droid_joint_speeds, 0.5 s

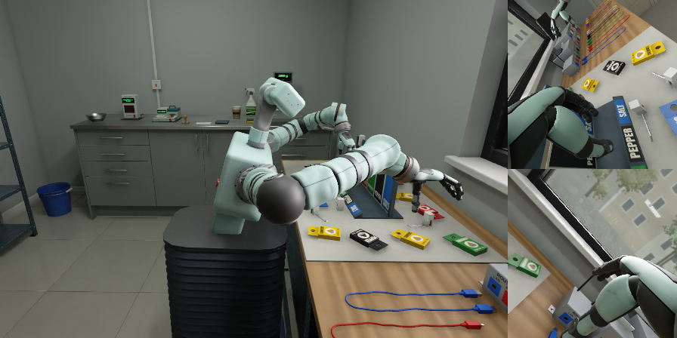R joints 126 111 -93 125 -127 61 -143, 539 -347 220, 39 0 -92, 92 0 39, 81, tips 13 -10 103, 18 89 104, 3 90 105. L joints 94 73 -45 121 130 -85 31, 447 108 179, 1 0 -100, -38 92 0, 39, tips 13 -13 105, 18 -65 106, 3 -65 105. Torso joints 142. Base. Camera 105 -1025 538, -2 94 -33, 100 2 0

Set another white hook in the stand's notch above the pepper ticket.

[0.00, 0.00, 0.00, 0.00, 0.00, 0.00, 0.00, 0.00, 0.000, 0.000, 0.000, 0.000, 0.000, 0.000, 0.000, 0.000, 0.000, -0.18, -0.48, -0.11, -0.02, -0.16, 0.06, -0.44, 0.51, 0.000, 0.000, 0.000, 0.000, 0.000, 0.000, 0.000, 0.000, 0.000, 0.000, 0.000, 0.000, 0.000]
